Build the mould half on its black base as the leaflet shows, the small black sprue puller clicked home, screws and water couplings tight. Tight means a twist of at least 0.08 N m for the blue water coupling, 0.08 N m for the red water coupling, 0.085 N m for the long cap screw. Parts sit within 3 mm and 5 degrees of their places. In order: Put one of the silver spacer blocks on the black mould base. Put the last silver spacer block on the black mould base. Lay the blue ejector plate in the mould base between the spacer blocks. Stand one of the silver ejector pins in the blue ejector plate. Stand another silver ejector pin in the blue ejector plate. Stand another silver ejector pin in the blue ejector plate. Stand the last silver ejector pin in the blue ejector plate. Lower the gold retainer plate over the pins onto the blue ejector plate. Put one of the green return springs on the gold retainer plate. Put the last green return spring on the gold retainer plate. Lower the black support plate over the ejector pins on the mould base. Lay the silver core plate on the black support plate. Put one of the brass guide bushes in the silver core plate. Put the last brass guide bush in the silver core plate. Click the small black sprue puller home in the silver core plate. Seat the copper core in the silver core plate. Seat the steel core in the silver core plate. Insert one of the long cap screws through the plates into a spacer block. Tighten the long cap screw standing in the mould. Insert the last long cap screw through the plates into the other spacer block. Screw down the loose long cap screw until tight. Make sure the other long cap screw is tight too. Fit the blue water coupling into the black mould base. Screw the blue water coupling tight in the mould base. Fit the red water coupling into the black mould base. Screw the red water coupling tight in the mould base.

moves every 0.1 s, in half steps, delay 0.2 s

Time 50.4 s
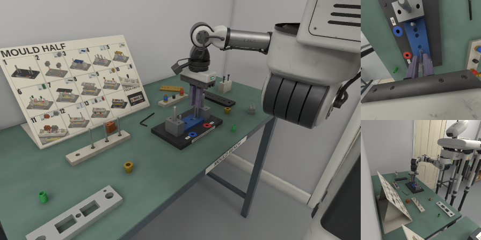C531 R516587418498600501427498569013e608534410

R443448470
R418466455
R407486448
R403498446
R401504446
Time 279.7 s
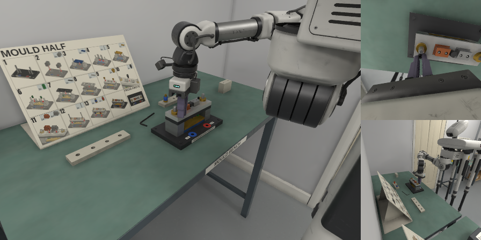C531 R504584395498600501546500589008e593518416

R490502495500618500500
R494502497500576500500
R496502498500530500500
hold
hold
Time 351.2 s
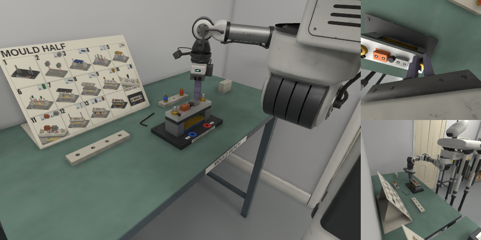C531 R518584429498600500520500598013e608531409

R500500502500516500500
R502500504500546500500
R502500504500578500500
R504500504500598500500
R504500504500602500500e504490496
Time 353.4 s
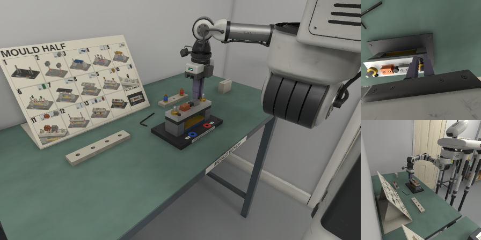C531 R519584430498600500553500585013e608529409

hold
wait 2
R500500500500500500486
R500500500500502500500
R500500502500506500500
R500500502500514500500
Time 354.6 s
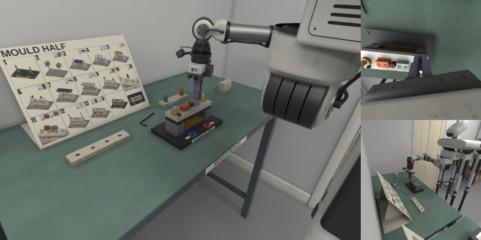C531 R519584430498600500549500587008e608529409

R506500503500596500500
R504500502500562500500
hold
hold
hold
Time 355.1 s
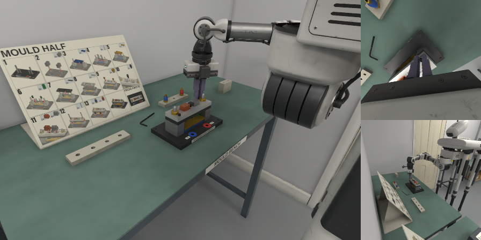C531 R520584431498600501596501527008e609526408

R500500500500500500510
R500500502500500500506
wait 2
R500500500
hold
R500500498500498500500
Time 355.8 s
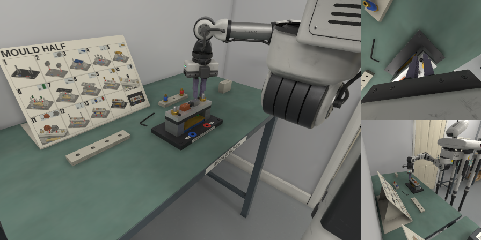C531 R520584431498600501597501525013e609526408

R498500500500494500500
R498500500500470500500
R496500498500436500500
R496500498500410500500
R496500496500400500500
R496500496500398500500
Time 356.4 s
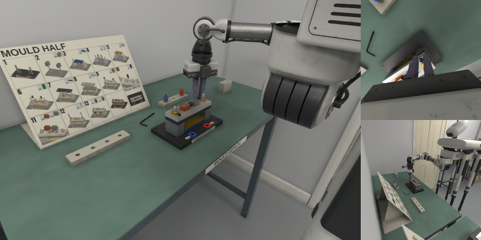C531 R519584430498600501585501553013e608528409

R497500494500398500500
R498500496500420500500
R500500498500458500500
R500500500
hold
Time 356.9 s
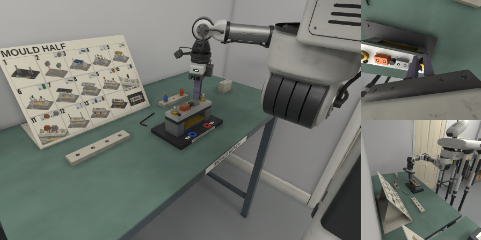C531 R519584429499600500521500598013e608530409

hold
R500500500500502500486
hold
R500500500502506500500
R500500500500516500500
R502500502500546500500e498498500
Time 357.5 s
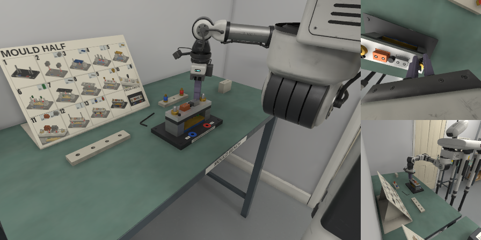C531 R518584429499600500520500598013e608530409

R502500504500578500500
R504500504500598500500
R504500504500602500500
R504500502500602500500
R504500502500596500500e504490496
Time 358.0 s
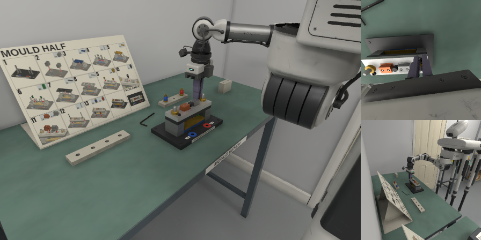C531 R519584430499600501563500578008e608529409

R504500502500562500500
R502500502500524500500
R500500500
hold
R500500500500500500510
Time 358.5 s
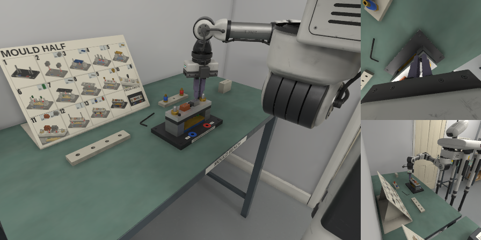C531 R520584431499600501597501525007e608526408

R500500500500500500506
hold
R500500500500496500500
R498500500500484500500
R496500500500452500500
R496500498500420500500
R496500498500404500500
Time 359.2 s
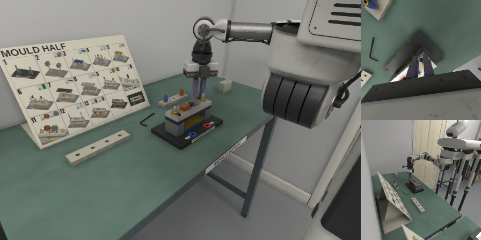C531 R520584431499600501596501529013e608526408

R496500496500400500500
R496500496500400500500
R499500494500406500500
R498500496500438500500
hold
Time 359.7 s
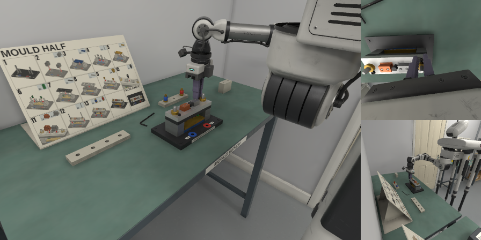C531 R519584430499600501546500589013e608529409

hold
hold
R502500500500500500486
R502500500500502500500
R500500500500506500500
R500500500500514500500e496502502
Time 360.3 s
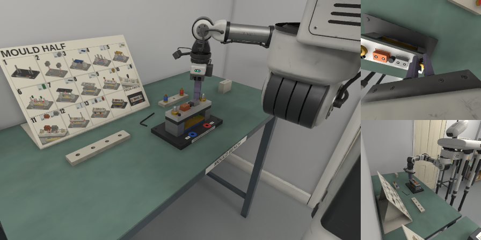C531 R518584429499600501520500598013e608530409

R500500502500546500500
R502500504500580500500
R504500504500598500500
R504500504500602500500
R504500504500602500500e504490496
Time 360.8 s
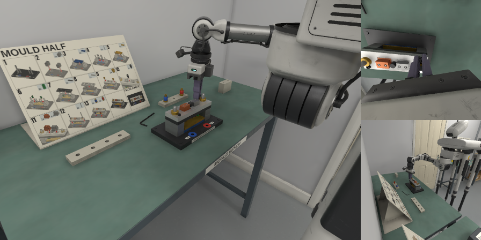C531 R519584430499600501556500583008e608528409

R504500502500596500500
R504500502500562500500
R502500500
hold
hold
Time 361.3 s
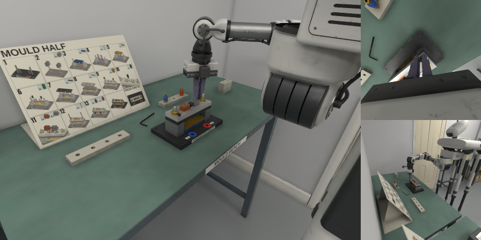C531 R520584431499600501596501526008e608526408

R500500500500500500510
R500500500500500500506
hold
hold
hold
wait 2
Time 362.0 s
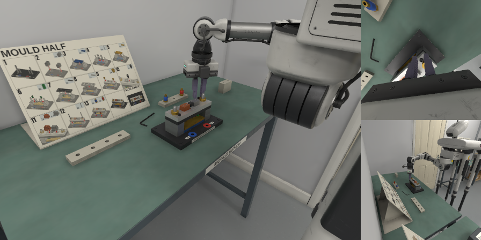C531 R520584431499600501597501525013e608526408

hold
R498478502500500500512
R493458505500498500500
R478452520500488500500
R462462534500472500500
R460480534500442500500
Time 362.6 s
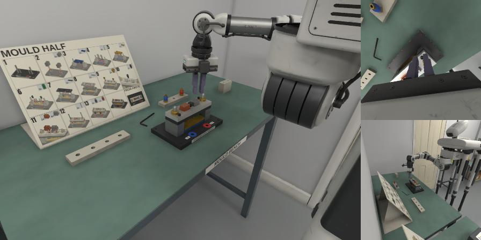C531 R519578432499600501597501526013e608524408

R469496527500416498500
R473506523500400500500
R471510527500398500500
R465514531500396500500
R460518532500396500500
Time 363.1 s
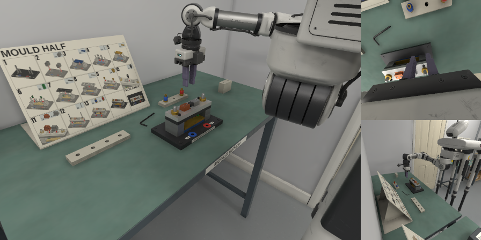C531 R510575439499600501562500579025e599525414

R458522536500396500500
R458524538500398500500
R458524538500398500500
R458522536500396502500
R465520531500396502500
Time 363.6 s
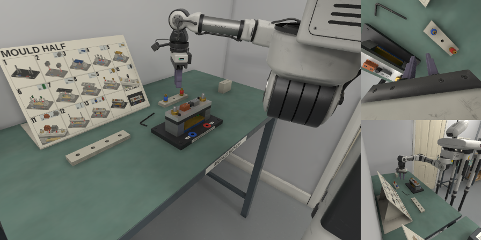C531 R500581448500600500476500597025e588530420

R471518525502402500500
R473520523502422500500
R473524525500446500500
R478528520500472500500
R485526512
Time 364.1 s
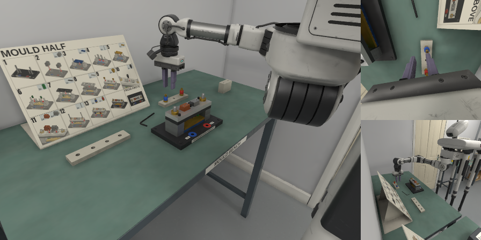C531 R491586455500600500413500550025e578534424

R493516505
hold
hold
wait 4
R500516502500500502500
R500530502e502524500
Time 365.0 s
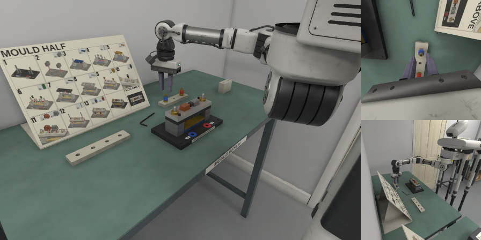C531 R489590458500600500410500543025e574536425

R500534502
R500524500
hold
R500504500
hold
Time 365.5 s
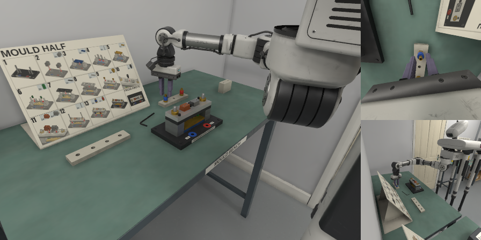C531 R488596458499600500410499543025e574540425

hold
R500500498500500500474
hold
R500500500
hold
hold
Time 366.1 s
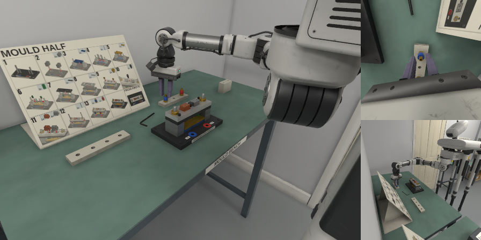C531 R488596458499600500410499543025e574540425

hold
hold
hold
R500474500
R500446500
R500416498
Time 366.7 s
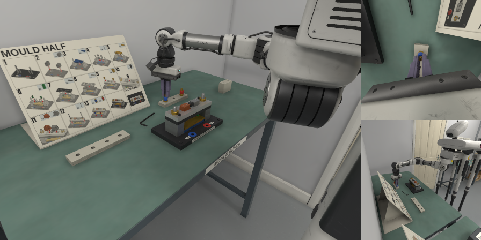C531 R488596458499600500410499543008e574540425

R503406490500496500500
R511418471500476500500
R521444452500454500500
R529468433500436502500
R534482419500426502500
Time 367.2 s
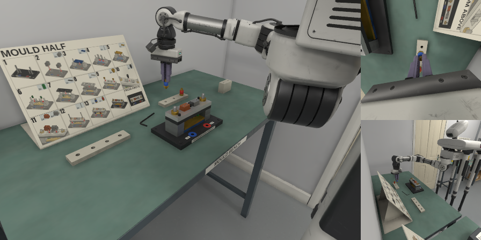C531 R489578455499600500407499537008e575531424

R537490411500420500500
R538490409500420500500e552484479
R538490409498420500500e546478479
R538488409498420500500
R538490409498420500500
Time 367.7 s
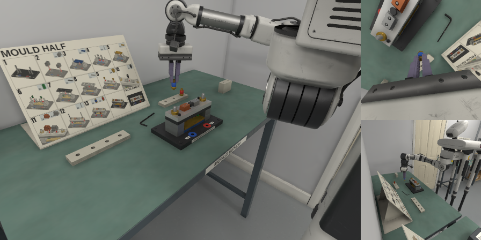C531 R498572435498600501403498474008e588529420

R537488411500420500500e536492480
R538488409500418500500e539478476
R535490411500418500500e534488479
R532498421498420500500
R527510432498426500500
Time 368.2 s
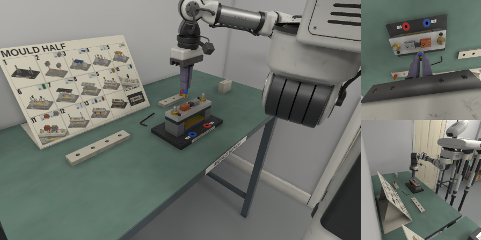C531 R509569410498600500450499413008e600525413

R519548452498452500500
R513586467
R506600484
R503592494
R500568500
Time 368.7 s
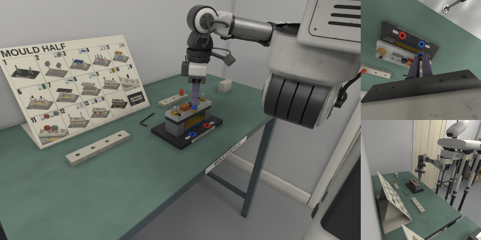C531 R514580397498600499490499401008e604537412

R500542500
R498520500
R500508500
hold
hold
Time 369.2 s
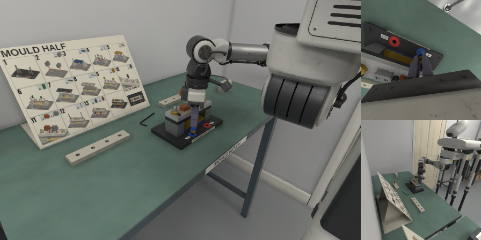C531 R514593397498600499490499401008e605542412

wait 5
R498500500
R496502500
R498504500498498500500
R500504500
R500504500
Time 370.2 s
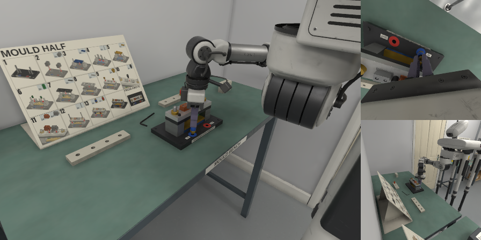C531 R514594397498600499490499401008e604542412

R500506500
hold
hold
R500502500502520498500
R500502500504544496500
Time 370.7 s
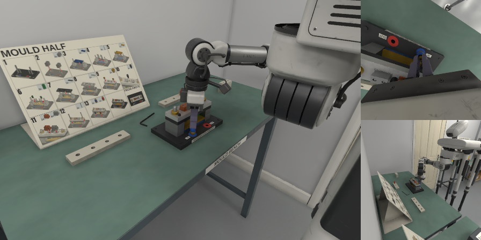C531 R514595397498600498491498400008e604543412

R500502500504576496500
R500502500502600498500
R500502500500614500500
R500502500500618500500e500504500
R500502500500618500500
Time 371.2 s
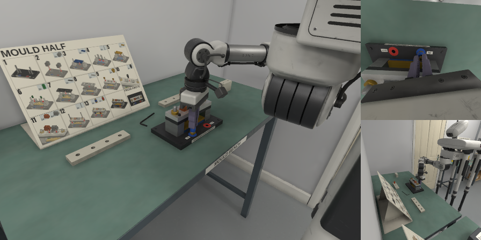C531 R514595397499600501438500422008e603540413

R500502500500618500500
R500502500500618500500
R500502500500618500500e498504500
R498502500500618500500
R498502500500618500500
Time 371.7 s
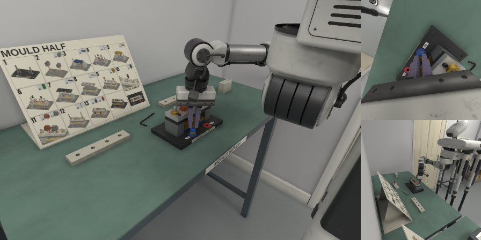C531 R514595397500600501400500503008e603540413

R498502500500618502500e500502498
R498502500500618502500
R498502500500618502500
R498502500500618502500
R498502500500618500500e500504500
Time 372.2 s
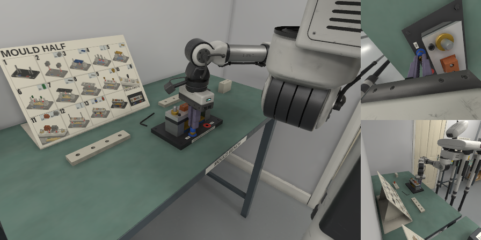C531 R514595397499600500461500592008e604540412

R498502500500618500500
R498502500500616502500
R498502502500616502500e502504498
R498502502500618500500
R498502502500618500500
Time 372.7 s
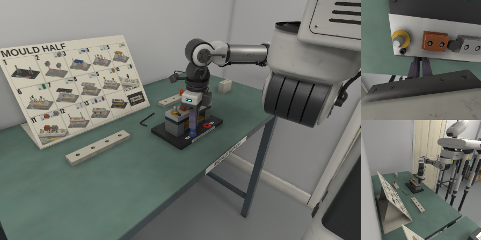C531 R514595397499600500551500586008e604540412

R498502502500618500500e496502502
R498502502500618500500
R498502502500618500500
R498502502500616500500e498502502
R500502502500616500500
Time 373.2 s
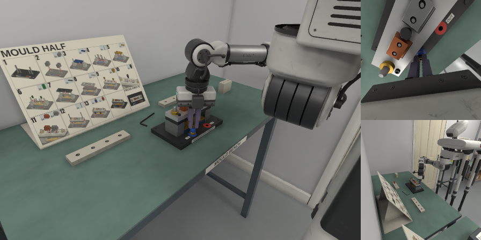C531 R514595396499600501599501490008e604540412

R500502502500610500500
R500502502500572500500e498502500
R500502502500530500500
hold
hold
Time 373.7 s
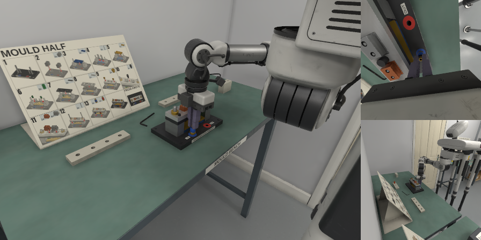C531 R514595396499600501562501421008e603540413

R500502502502498500510
R500500502502498500505
R500500502500494500500
R500500502500482500500
R500500500500444500500
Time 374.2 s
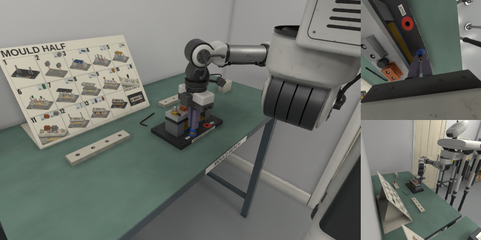C531 R514595397499600501561501421018e603540413

R498500500500406500500
R498500500500384500500
R498500500500380502500
R496500500500380500500
R498500500502380500500
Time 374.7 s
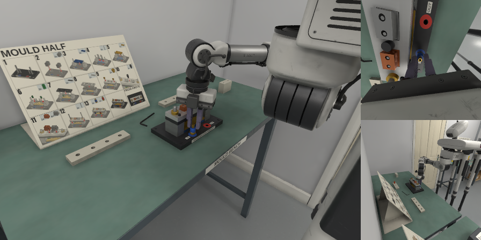C531 R514595397499600501597501475017e604540412

R500500500502380500500
R502500500500380500500
R500500500500380500500
R500500500500380500500
R500500500500380500500e498508500
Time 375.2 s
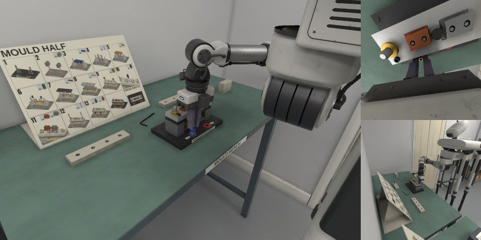C531 R514595396499600501569500572013e604540412

R500500500500382500500
R500500500500382500500
R500502500500380500500e500506500
R500500500500380500500
R500500500500380500500
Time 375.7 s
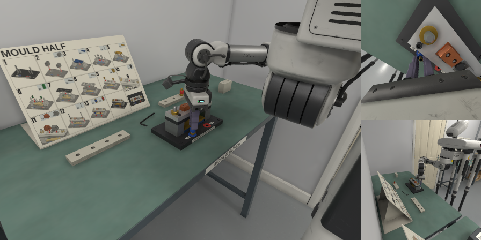C531 R514595397499600500472499596013e604540412

R500500500500380500500e498502502
R500500500500380500500
R500500500500380500500
R500498500502382500500
R500500500500382500500
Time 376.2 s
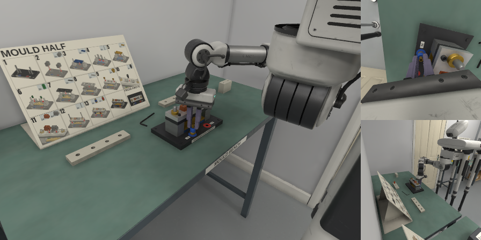C531 R514595397499600500401499511013e604541412

R500500500500380500500
R500500500500380500500e498508500
R500500500500380500500
R500500500500380500500
R500502500502388500500
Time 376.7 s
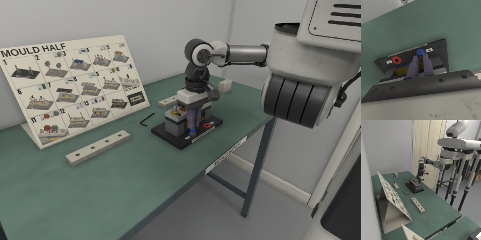C531 R514595396499600500441500419013e603542412

R500500500502428500500
R500500500500470500500
hold
hold
R500500500500502498487
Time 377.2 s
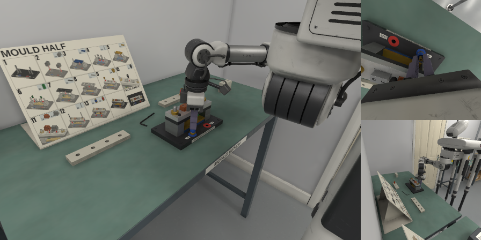C531 R514595397499600501491501400013e604541412

R500500500500504498500
R500500500500508500500
R500500500500518500500
R500500500500554500500e502508500
R500500500500594500500
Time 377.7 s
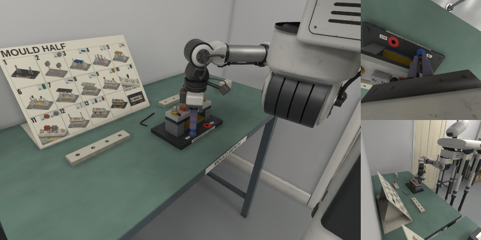C531 R514595397500600501487501401008e603541413

R500502500500616500500
R500502500500620500500
R500502500500620500500
R500502500500618500500e500502500
R500502500500618500500
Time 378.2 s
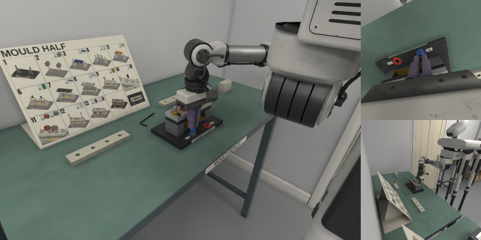C531 R514595397500600500416500445008e603541413

R500500500500620500500e504506498
R500502500500620500500
R500502500500620500500
R498502500500620500500
R498502500500620500500e500504500
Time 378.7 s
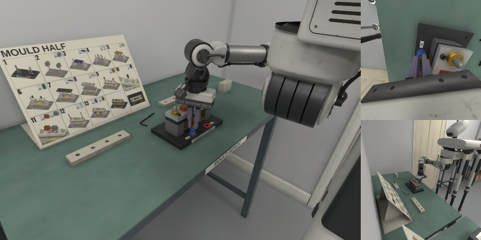C531 R514595397499600500411500546008e603541413

R498502500500620500500
R498502500500620500500
R498502500500618500500e500500500
R498502500500618500500
R498502500500620500500
